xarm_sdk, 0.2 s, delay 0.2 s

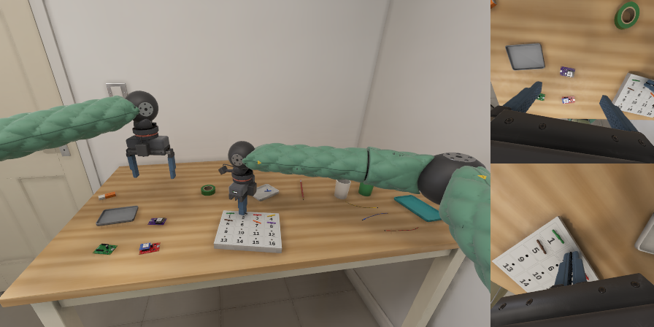R 777 52 39, 0 0 -100, 94 -35 0, 4. L 753 332 185, 0 0 -100, 0 -100 0, 110. Camera 157 9 497, 91 5 -41, 6 -100 0
right.set_servo_cartesian([776.5, 51.8, 39.1, 179.8, 0.1, 69.7])
right.set_gripper_position(30)
left.set_servo_cartesian([753.3, 332.4, 185.4, 180.0, 0.1, 0.0])
left.set_gripper_position(850)

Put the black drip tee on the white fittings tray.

right.set_servo_cartesian([776.6, 51.7, 48.6, 179.8, 0.2, 69.7])
right.set_gripper_position(0)
left.set_servo_cartesian([753.5, 332.5, 185.3, 180.0, 0.0, 0.0])
